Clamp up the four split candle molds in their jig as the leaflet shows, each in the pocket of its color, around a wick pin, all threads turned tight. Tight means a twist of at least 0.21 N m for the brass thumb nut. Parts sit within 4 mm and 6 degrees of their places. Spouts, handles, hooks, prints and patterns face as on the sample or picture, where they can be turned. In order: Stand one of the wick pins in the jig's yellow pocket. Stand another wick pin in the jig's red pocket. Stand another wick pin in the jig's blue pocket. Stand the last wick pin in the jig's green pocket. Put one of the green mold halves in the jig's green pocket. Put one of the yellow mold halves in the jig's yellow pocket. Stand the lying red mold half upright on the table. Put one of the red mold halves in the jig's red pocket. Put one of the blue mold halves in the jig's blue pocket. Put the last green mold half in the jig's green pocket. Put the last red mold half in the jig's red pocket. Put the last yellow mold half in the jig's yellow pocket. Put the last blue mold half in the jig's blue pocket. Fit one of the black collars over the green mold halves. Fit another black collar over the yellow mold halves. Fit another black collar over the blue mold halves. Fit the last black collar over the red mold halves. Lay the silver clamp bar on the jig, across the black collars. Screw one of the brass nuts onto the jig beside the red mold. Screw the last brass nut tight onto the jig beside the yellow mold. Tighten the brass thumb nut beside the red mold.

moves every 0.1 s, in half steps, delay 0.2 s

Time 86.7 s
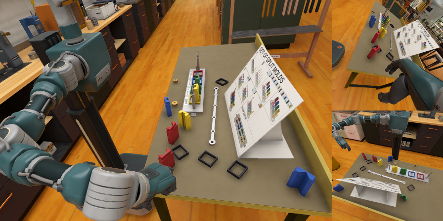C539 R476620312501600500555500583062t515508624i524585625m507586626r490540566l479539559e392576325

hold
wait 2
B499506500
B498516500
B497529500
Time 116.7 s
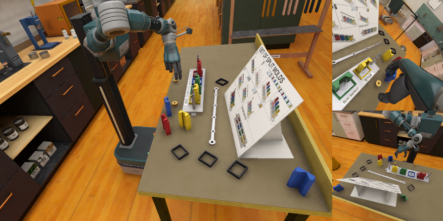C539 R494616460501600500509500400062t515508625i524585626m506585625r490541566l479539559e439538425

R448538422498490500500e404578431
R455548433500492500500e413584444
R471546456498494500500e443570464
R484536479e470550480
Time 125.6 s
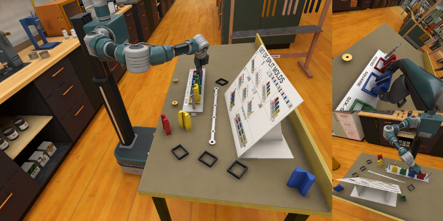C539 R528633499499600500519500598055t514511624i524581626m506581625r490543556l478542551e459574430

Rr500498507l501498506
Rl500500504
R498492502t501500500r500501503l500499502
R500478502r500500502l500500502
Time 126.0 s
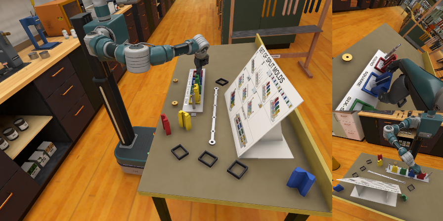C539 R528633499499600500519500598062t514508624i524585626m506585625r490541563l478540556e458574430

R512462499498504496500r500500502
R533452491495508490500
R561454481493514483500r500499501l500500501e513474513
R582464472490518479500r500499501l500500501e520476521
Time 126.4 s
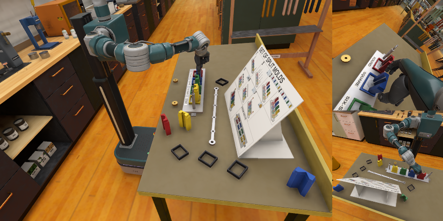C539 R531627498502600499522501598062t515508624i524585626m506585625r490541565l478540558e459572430

R594478467488522477500e524482526
R598488464486522475500e526488530
R599492462486522475500l501499501e529494534
R599494462484522475500e531496540
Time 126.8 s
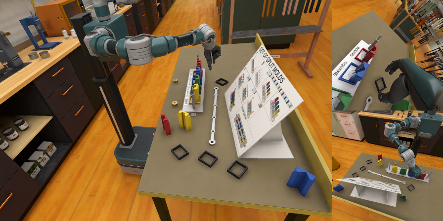C539 R549622491516598490535503593062t515508624i524585626m506585625r490540566l478540559e463567435

R600500464484522477500
R600504464482522477500
R598514466482522477500
R590522467482522479500
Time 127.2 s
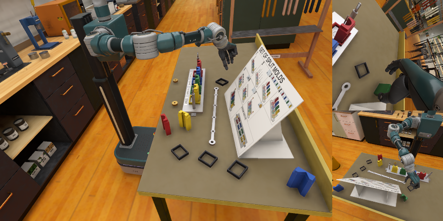C539 R570621483529593477550506587062t515508624i524585626m506585625r490540566l479539560e470567444

R570530475485516483500
R545534485489510489500
R522526494494506494500
R506514500
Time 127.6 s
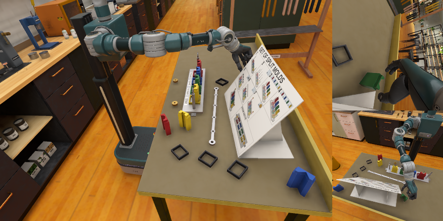C539 R586626477535587465560508580062t515508624i524585626m506585625r490540566l479539560e476572455

R498502502
hold
hold
hold
